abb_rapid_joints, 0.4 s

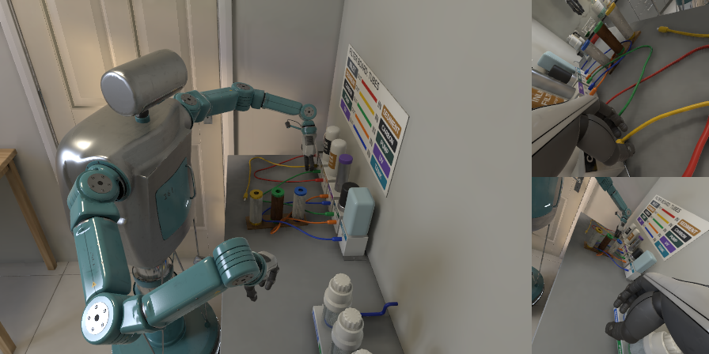R joints 62 50 -27 96 94 -97 -37, 485 -278 223, 0 0 -100, 29 96 0, 27, tips 15 26 125, 21 68 126, 4 68 126. L joints 69 72 -74 61 119 -69 -95, 465 532 42, 8 15 -98, -32 94 12, 21, tips 16 -28 124, 21 -65 125, 4 -64 124. Torso joints 313. Base. Camera 625 -810 928, -20 79 -58, 96 27 3
T_ROB_R: MoveAbsJ [62.3,49.8,-26.8,95.5,93.5,-96.8,-37.0], vmax, fine, tool0;
T_ROB_R: g_MoveTo 27.1;
T_ROB_R: Set_thumb [14.6,25.6,124.6];
T_ROB_R: Set_index [20.9,67.6,125.6];
T_ROB_R: Set_middle [4.4,67.8,125.6];
T_ROB_L: MoveAbsJ [68.8,72.4,-73.8,61.3,119.3,-69.1,-95.3], vmax, fine, tool0;
T_ROB_L: g_MoveTo 21.3;
T_ROB_L: Set_thumb [15.9,-28.3,123.9];
T_ROB_L: Set_index [21.3,-65.1,125.3];
T_ROB_L: Set_middle [4.2,-64.2,123.9];
Set_torso [313.5];
Set_base [0.0,0.0,0.0];

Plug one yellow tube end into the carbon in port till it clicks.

T_ROB_R: Set_thumb [14.7,25.3,124.9];
T_ROB_R: Set_index [20.9,67.8,125.6];
T_ROB_R: Set_middle [4.4,67.4,125.3];
T_ROB_L: MoveAbsJ [68.9,72.3,-73.8,61.2,119.3,-69.1,-95.2], vmax, fine, tool0;
T_ROB_L: g_MoveTo 10.1;
T_ROB_L: Set_thumb [15.3,-33.8,124.0];
T_ROB_L: Set_index [21.4,-57.1,125.4];
T_ROB_L: Set_middle [4.4,-58.9,124.7];
Set_base [0.2,0.0,0.0];
